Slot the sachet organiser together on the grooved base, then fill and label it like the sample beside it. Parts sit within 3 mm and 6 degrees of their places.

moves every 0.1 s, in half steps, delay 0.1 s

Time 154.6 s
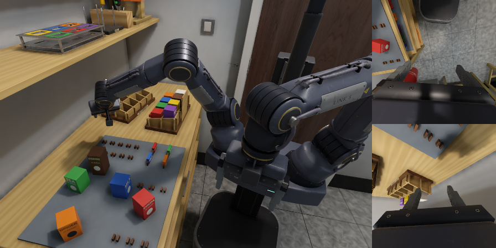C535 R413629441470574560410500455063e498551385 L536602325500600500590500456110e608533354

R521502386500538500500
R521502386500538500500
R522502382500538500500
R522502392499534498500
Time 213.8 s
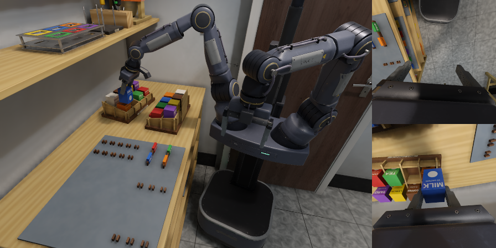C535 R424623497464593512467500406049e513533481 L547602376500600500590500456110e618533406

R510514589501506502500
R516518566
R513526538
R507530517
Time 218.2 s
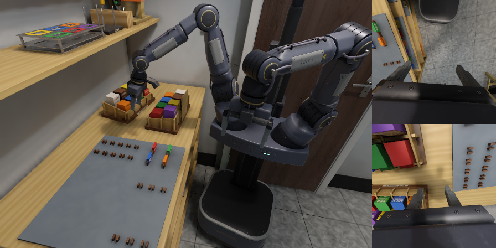C535 R446629463484599505474500403052e520530478 L547602376500600500590500456110e618533406

R566542422497496488500
R563550420497496488500
R559548422497494488500
R559548422497494488500
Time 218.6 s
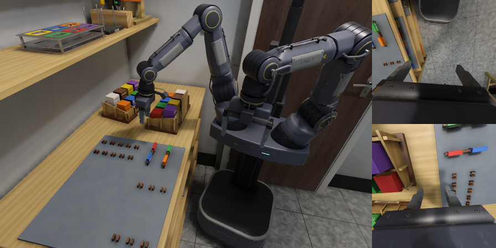C535 R460639446492600502478500403052e520531469 L547602376500600500590500456110e618533406

R553548427497496490500
R547544435497496490500
R532538452
R519532472497498497500
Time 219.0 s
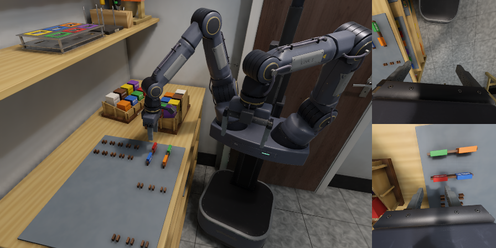C535 R470648432499600501481501402052e518534458 L547602376500600500590500456110e618533407

R509524487
hold
R502500499
hold
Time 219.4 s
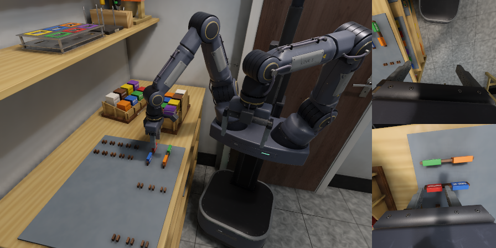C535 R471653429500600500481500402052e517536455 L547602376500600500590500456110e618533407

hold
R502510501
R500522500
R500526500
R500520500500500500495
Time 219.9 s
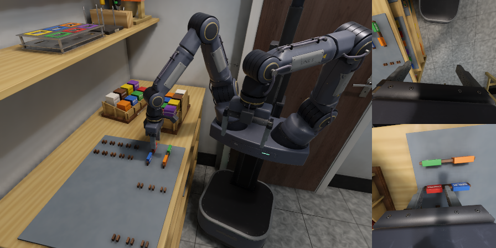C535 R471656429500600500481500402052e515537453 L547602376500600500590500456110e618533407

R503512503
R504504501500500500495
hold
R502498499500500500495
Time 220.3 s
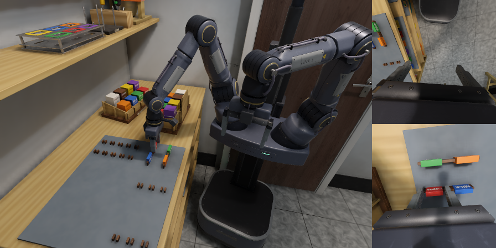C535 R471658429500600500481500402047e514538452 L547602376500600500590500456110e618533407

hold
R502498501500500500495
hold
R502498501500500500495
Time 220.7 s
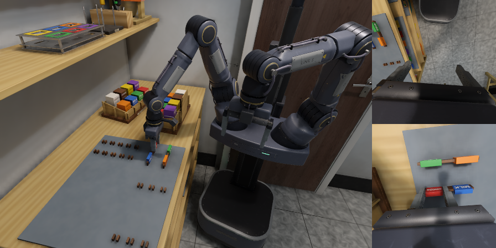C535 R471658429500600500481500402041e514538452 L547602376500600500590500456110e618533407

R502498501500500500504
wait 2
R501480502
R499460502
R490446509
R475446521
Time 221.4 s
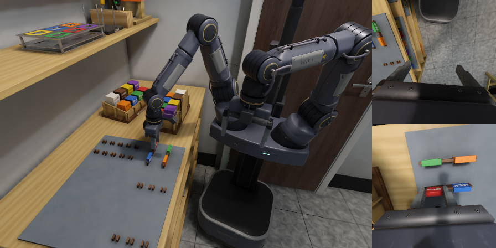C535 R470653429500600500481500402042e516536456 L547602376500600500590500456110e618533407

R453456540500502500500
R433466560500504500504
R425472573500506500500
R425472583
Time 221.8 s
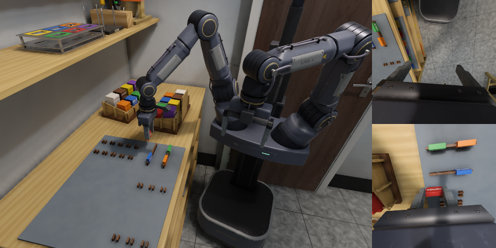C535 R459645438500600500480500402041e513535462 L547602376500600500590500456110e618533406

R435472586501504502500
R442470593501504502500
R452472596500506500500
R460474602
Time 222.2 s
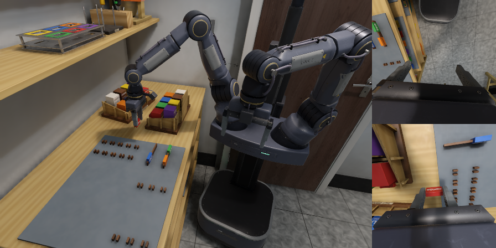C535 R445639456500600500477500403041e509536468 L547602376500600500590500456110e618533407

R469480608500504500500
R478486610501504502500
R488490613501506502500
R495490611500506500500
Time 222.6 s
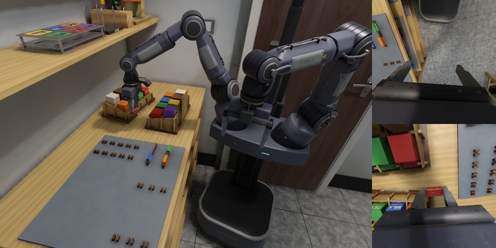C535 R439636478500600500473500404041e506537475 L547602376500600500590500456110e618533406

R503490615
R508490614502504499500
R514490612502506501500
R517490616501506502500
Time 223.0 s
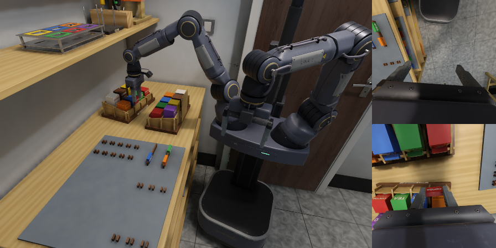C535 R439634502500600500470500405041e504538480 L547602376500600500590500456110e618533406

R521492615500504500500
R522492610500504500500
R526492609500506500500
R526492601
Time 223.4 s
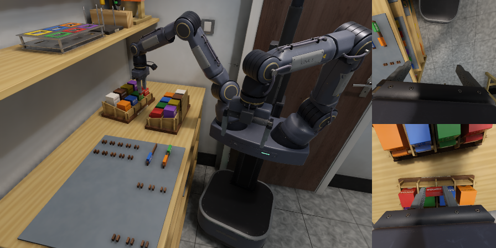C535 R443633525500600500467500406041e501541486 L547602376500600500590500456110e618533406

R522500587502504499500
R516512566
R510536537e471526508
R507554517e469528502
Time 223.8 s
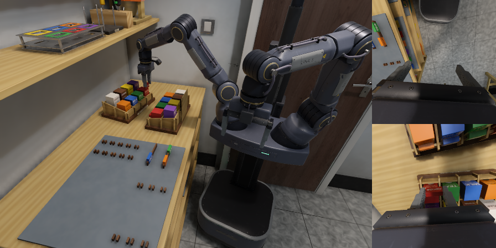C535 R446634541500600500465500407041e496545490 L547602376500600500590500456110e618533406

R503554503
R502540501
R502522501
hold
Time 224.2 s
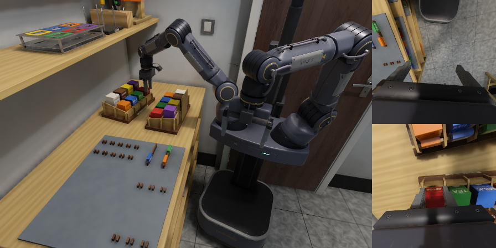C535 R446644542501600500465501407041e492549490 L547602376500600500590500456110e618533406

hold
hold
R504500499
R504504499498502501500
R502506499
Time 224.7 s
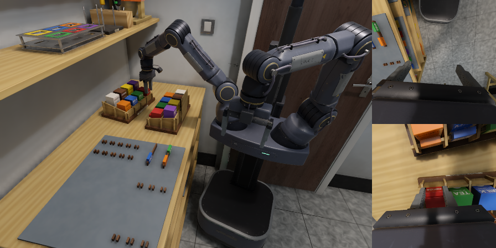C535 R447645542500600500464500407041e492549490 L547602376500600500590500456110e618533406

R502508501
R502510501501500502500
R502510501
R502510499
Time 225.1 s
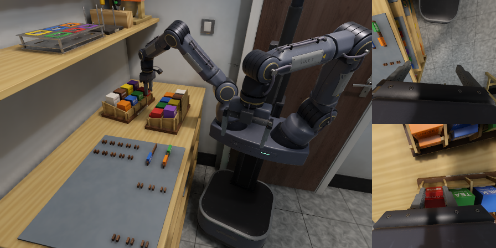C535 R446648542500600500464500407041e491550491 L547602376500600500590500456110e618533406

R502508499
R502508499
R504510501
R504508501
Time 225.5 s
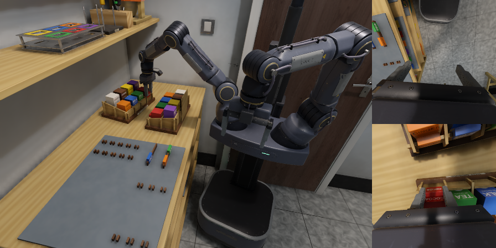C535 R446650542500600500464500407041e490551491 L547602376500600500590500456110e618533406

hold
hold
R502500501500500500510
R502500501500500500507
hold
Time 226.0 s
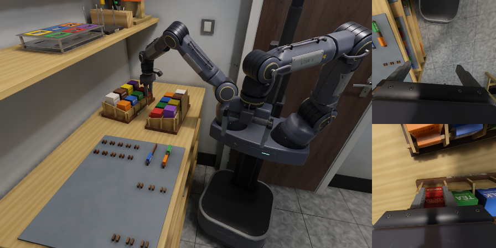C535 R446650542499600500464500407041e490551491 L547602376500600500590500456110e618533406

hold
hold
hold
R502484499
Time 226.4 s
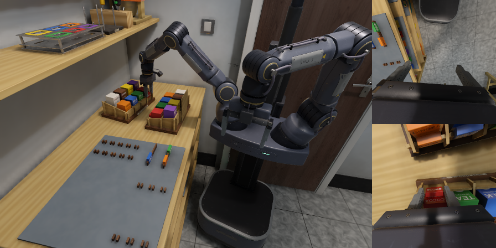C535 R447650542500600500464500407048e490551491 L547602376500600500590500456110e618533406

R502462499
R501442498
R500432492
R492442471500498500504
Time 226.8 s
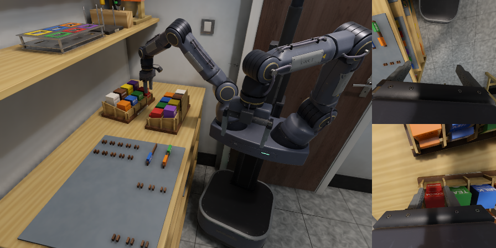C535 R446639541499600500464500407048e494547490 L547602376500600500590500456110e618533406

R481460445
R476478420499496498500
R477484403499496498500
R481484393498496501500
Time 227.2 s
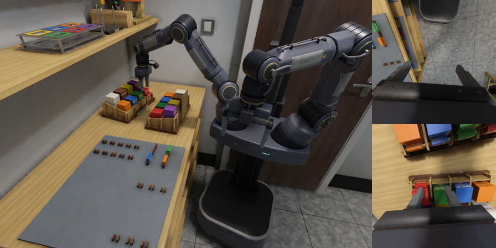C535 R442635526500600500466500406052e499542485 L547602376500600500590500456110e618533406

R489486391499496502500
R496486387498494501500
R505486391500494500500
R514486391500496500500
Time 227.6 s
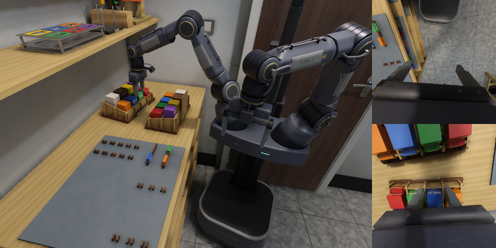C535 R440632503500600500469500405052e506537481 L547602376500600500590500456110e618533406

R524486392500496500500
R533488393500496500500
R542490397498496501500
R549494399498496501500
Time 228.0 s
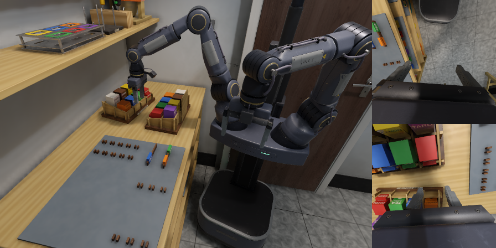C535 R446630481499600500472500404052e515532481 L547602376500600500590500456110e618533406

R555496400498496501500
R559500405500496500500
R563504406500496500500
R565514412499496498500
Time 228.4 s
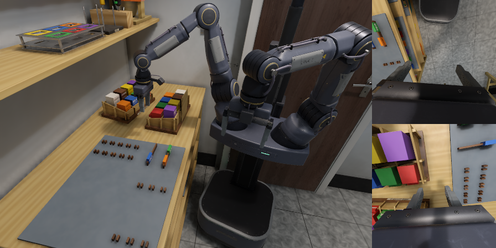C535 R458630460499600500475500403052e520530485 L547602376500600500590500456110e618533406

R567530417499496498500
R566542422500496500500e501498466
R566544424498496501500e500500456
R570544423498496501500e499502452
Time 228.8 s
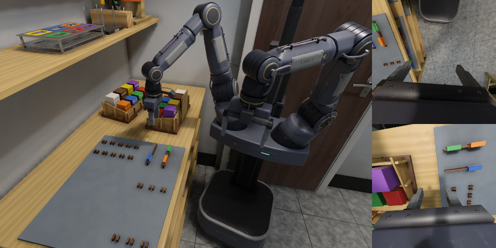C535 R471638444499600500478500402052e521530479 L547602376500600500590500456110e618533406

R571544425500496500500
R566542430500496500500
R556540441498496501500
R542536457
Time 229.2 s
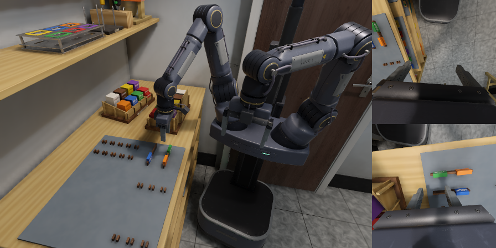C535 R484647429499600500481500402052e521531468 L547602376500600500590500456110e618533407

R528532474499498498500
R515522488
R505510496
hold
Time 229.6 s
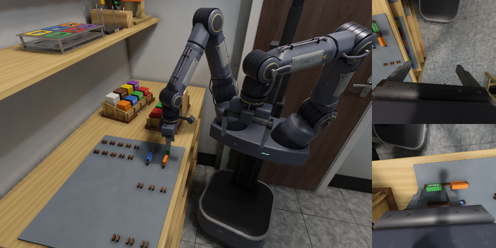C535 R488652425500600500481500402052e520532462 L547602376500600500590500456110e618533407

hold
hold
R502510501
R501522502
R503526503
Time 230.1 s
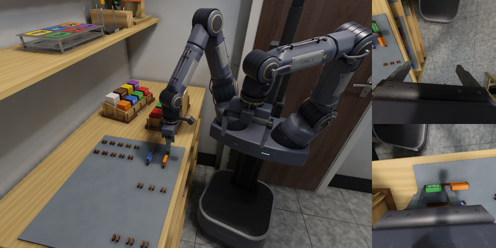C535 R488656425500600500482500402052e519533460 L547602376500600500590500456110e618533407

R502520501499500502495
R502512501
R501504502500500500495
R501500502500500500495
